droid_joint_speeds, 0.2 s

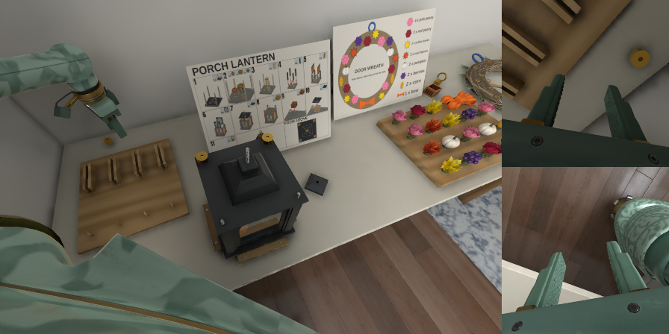R joints 94 94 -90 140 119 -104 -5, 300 -370 201, 1 0 -100, -99 12 -1, 48. L joints 69 80 -80 75 115 -84 3, 415 598 89, 0 -1 -100, 27 96 -1, 46. Torso joints 309. Base. Head 24 55. Camera 143 29 574, 52 23 -82, 40 -92 0

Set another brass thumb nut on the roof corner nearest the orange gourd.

[0.00, 0.00, 0.00, 0.00, 0.00, 0.00, 0.00, 0.56, -0.07, -0.11, 0.00, -0.49, 0.10, 0.07, 0.26, 0.58, 0.000, 0.000, 0.000, 0.00, 0.00, 0.00]
